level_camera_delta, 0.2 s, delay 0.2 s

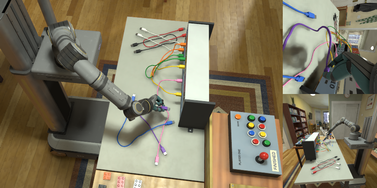R 104 1162 629, 69 72 -9, 13 0 99, 3, tips 13 28 104, 13 51 105, 5 38 53. Base. Camera 1262, 0 86 52, 100 0 0

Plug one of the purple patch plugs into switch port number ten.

R538511505500499500497t501511497i502489496m500500500
